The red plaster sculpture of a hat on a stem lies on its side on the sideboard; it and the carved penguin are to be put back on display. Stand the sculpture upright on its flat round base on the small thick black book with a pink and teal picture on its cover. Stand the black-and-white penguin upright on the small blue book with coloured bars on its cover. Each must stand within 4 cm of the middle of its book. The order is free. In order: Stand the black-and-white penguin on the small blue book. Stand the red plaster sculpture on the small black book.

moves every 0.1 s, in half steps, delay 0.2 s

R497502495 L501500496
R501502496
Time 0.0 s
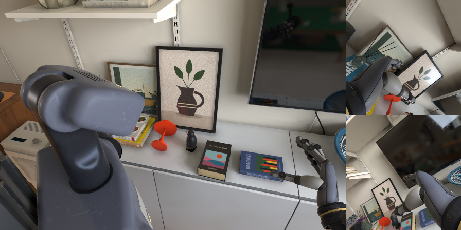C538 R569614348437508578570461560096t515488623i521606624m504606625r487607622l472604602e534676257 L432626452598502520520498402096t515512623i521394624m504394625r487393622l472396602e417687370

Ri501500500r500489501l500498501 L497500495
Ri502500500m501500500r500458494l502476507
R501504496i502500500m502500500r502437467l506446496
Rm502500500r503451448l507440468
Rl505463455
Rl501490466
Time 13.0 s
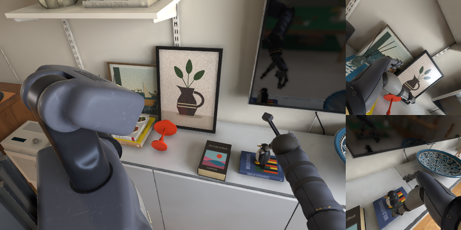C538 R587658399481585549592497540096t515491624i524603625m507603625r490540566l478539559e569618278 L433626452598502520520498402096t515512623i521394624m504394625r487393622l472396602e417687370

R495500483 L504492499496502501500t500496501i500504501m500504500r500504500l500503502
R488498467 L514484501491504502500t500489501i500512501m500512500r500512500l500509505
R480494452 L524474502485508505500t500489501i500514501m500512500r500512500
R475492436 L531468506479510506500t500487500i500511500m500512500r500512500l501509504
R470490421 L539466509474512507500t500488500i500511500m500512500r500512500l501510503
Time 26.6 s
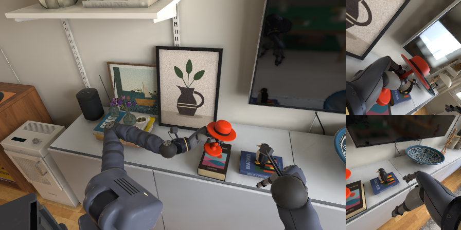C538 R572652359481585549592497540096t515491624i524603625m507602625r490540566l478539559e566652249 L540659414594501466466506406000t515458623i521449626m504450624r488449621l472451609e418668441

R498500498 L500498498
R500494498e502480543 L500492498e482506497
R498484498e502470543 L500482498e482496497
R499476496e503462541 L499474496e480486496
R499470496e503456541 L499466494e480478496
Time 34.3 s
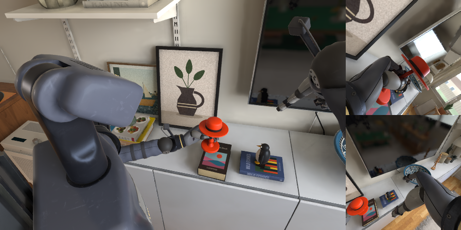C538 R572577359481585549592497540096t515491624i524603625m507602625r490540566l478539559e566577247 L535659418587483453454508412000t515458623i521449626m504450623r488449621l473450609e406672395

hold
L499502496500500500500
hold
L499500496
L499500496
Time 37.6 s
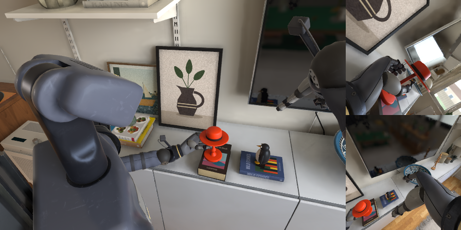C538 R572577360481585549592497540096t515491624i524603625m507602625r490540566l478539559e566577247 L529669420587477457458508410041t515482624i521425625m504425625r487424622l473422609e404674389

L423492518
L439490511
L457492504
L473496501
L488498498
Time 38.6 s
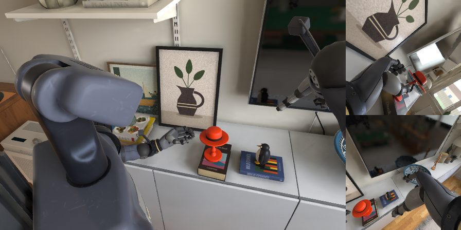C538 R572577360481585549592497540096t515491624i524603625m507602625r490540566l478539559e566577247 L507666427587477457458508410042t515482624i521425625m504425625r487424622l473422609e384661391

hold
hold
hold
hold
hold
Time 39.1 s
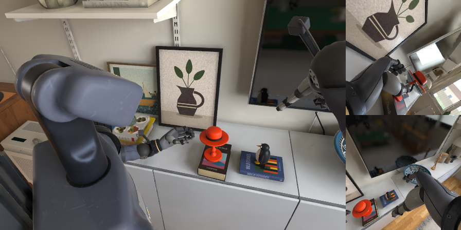C538 R572577360481585549592497540096t515491624i524603625m507602625r490540566l478539559e566577247 L507666427587477457458508410042t515482624i521425625m504425625r487424622l473422609e385661391

done
